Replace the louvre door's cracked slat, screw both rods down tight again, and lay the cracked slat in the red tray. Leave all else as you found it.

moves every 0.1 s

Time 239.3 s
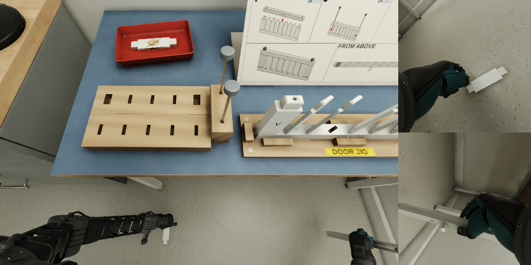C567 R668704215586551504495501600018t516529625i525562625m508562625r490544556e619594156 L450776229474597503403474498000t532420594i529388620m505461568r490463560e402641229 E516567

Lt500503502m500499495
Re495503493 Lt500502500
Re490507486 Lt500501499
R500500498e486508482
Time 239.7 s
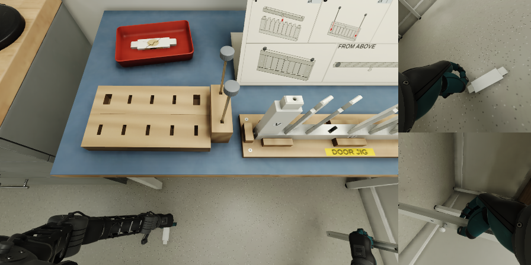C567 R668704215586551504495501600018t516529625i525562625m508562625r490544556e617596153 L450776229474597503403474498000t533422594i529390621m505460564r490462559e402641229 E516567

Re484511482
Re482512482
R501500499e480514483
Re478515484
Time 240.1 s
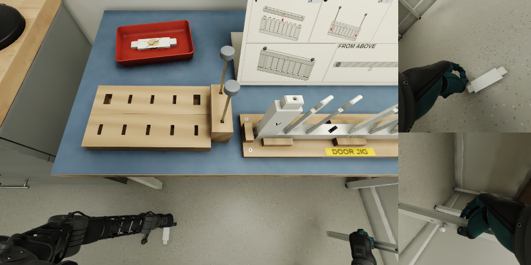C567 R668704215586551504495501600018t517529625i525562625m508562625r490544556e609601146 L450776229474597503403474498000t533422594i529390621m505460564r490462559e402641229 E516567

R500500499e477516485
Re476517486
R499500499e475518488
Re474518491
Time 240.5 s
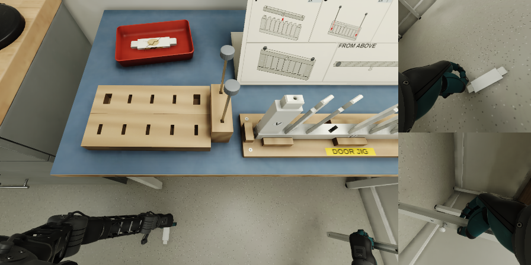C567 R668704215586551504494501600018t517529625i525562625m508562625r490544556e599608140 L449775229474597503403474498000t533422594i529390621m505460564r490462559e402641229 E516567

Rt502530488i498488496e473518494
R500500499e474518496
R493500499500500502500 L499499498500496500500
R484501500499500504500 L497498495500492500500
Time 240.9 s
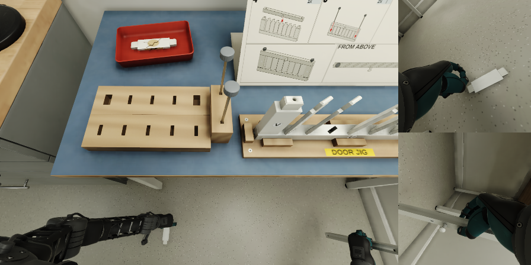C567 R666704215585553505494501600018t516529625i525562625m508562625r490544556e588615137 L449776228474597502404474494000t533422594i529390621m505460564r490462559e402641228 E516567

R473501500500500507500 L495498490500488499500
R464502500500501509500 L494497488500484499500
R457503500500500511500 L492496487500482499500
R451503502501500513500 L492496488501482499500
